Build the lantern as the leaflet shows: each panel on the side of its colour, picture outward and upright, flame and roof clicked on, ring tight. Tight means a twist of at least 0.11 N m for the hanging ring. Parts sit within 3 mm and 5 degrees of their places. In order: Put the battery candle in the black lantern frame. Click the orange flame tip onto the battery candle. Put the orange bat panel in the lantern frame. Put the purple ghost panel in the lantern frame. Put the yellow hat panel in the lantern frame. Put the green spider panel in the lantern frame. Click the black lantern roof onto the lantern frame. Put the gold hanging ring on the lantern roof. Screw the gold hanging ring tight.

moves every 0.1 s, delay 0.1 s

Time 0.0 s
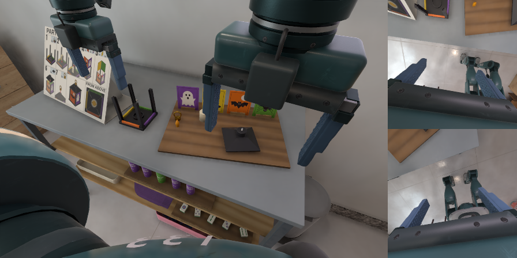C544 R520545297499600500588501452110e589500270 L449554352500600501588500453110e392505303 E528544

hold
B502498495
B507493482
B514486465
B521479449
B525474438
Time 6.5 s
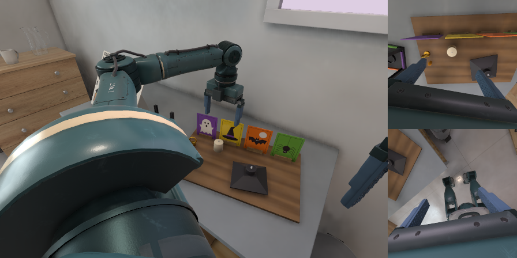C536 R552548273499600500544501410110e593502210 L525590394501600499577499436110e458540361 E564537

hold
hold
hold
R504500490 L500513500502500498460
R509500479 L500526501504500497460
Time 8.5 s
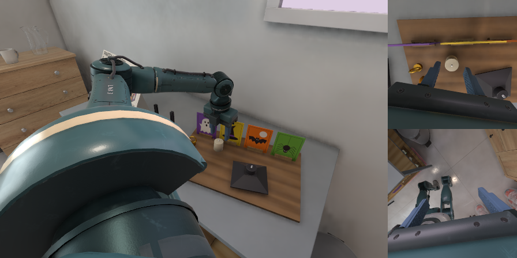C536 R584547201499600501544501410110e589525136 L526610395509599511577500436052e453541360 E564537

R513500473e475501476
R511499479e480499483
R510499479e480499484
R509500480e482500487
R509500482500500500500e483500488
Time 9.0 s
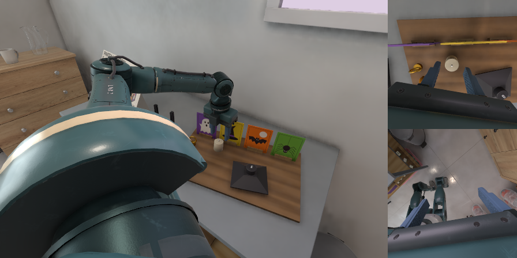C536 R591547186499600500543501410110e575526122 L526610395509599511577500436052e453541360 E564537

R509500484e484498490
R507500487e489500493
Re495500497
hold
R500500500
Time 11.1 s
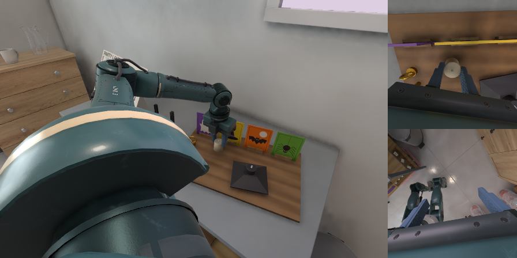C536 R594547180499600500543500410110e569526118 L526619395509599511577500436035e455542360 E564537

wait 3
L494485499
L485471498
L470467495
L457472492499499500500
L449475492
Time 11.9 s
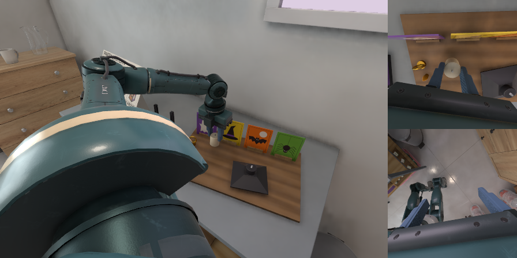C536 R594547180499600500543500410110e569526118 L519609394509599511577500436034e447540357 E564537

L449475494
L449475500499499501500e464496473
L450475507
L452477517
L454477524
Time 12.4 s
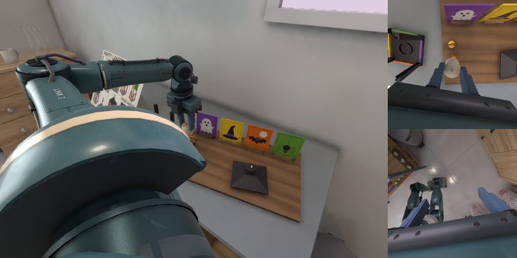C536 R594547180499600500543500410110e569526118 L492596393509599510578500438034e427536344 E564537

L457478530500499501500
L460479534
L461479537e504502504
L463482536500499500500e507503507
L471497527e508502509
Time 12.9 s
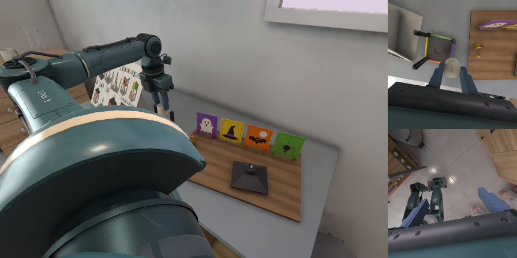C536 R594547180499600500543500410110e569526118 L470584408508599510579499438034e424535341 E564537

L482512517
L492513508
L498505503
hold
hold
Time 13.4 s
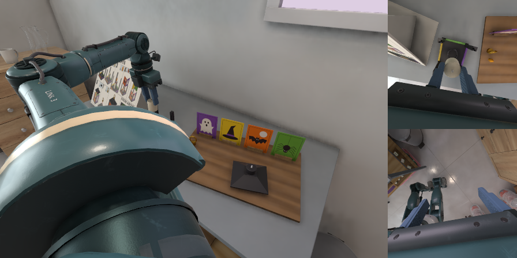C536 R594547180499600500543500410110e569526118 L461586417508599510579499439034e426536343 E564537

L503512500
L505526499
L504536499
L501540499
L500542500
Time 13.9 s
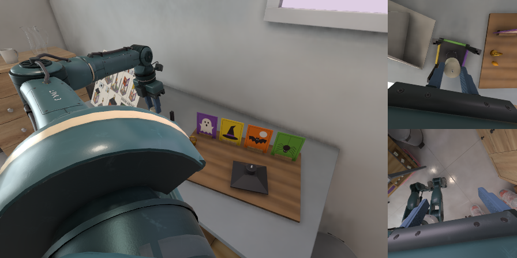C536 R594547180499600500543500410110e569526118 L463598417508599510579499439034e427536343 E564537

L499541500
L499533500
L500524499
L500513500
L500504500
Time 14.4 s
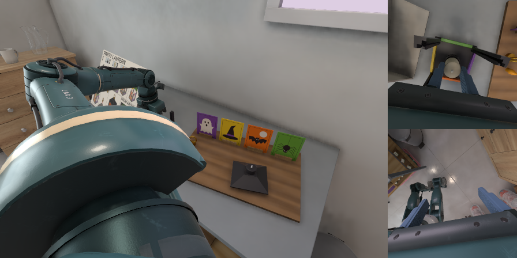C536 R594547180499600500543500410110e569526118 L462615416508599510579499439034e429538345 E564537

hold
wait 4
L501501500
L501502500
L501506500
L500509500
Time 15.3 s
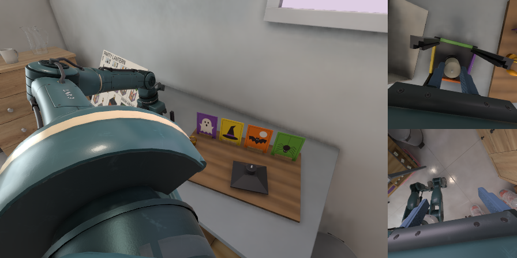C536 R594547180499600500543500410110e569526118 L463616417508599510579499439034e429538346 E564537

hold
L500502500
L500500500
hold
L499500499
L496499495
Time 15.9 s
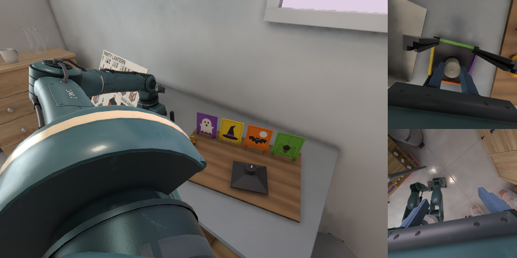C536 R594547180499600500543500410110e569526118 L463618417508599510579499439034e430538346 E564537

L493499490e489501491
L491499488
R500500500 L491500488
hold
L498501498
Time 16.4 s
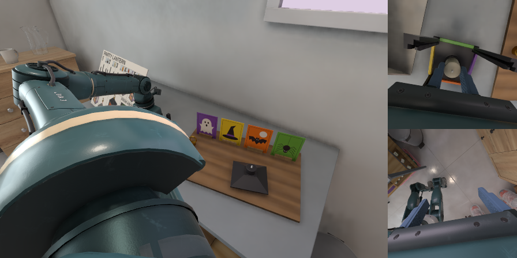C536 R594547180499600500543500410110e569526118 L459618412508599510579500439034e426538342 E564537

L501501501
hold
hold
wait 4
L500500500500500500514
hold
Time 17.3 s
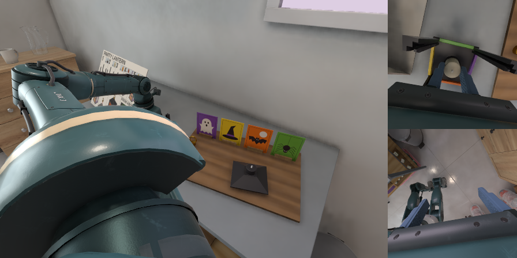C536 R594547180499600500543500410110e569526118 L459618412508599510579499439034e425538342 E564537

hold
hold
hold
hold
R501500500 L500484500
L500471500
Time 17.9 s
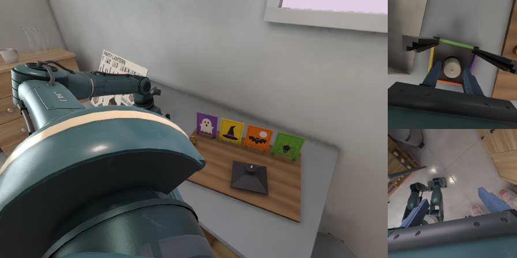C536 R594547180499600500543500410110e569526118 L459618412508599510579499439048e425538342 E564537

L500476500
hold
R500500500
hold
L500497499
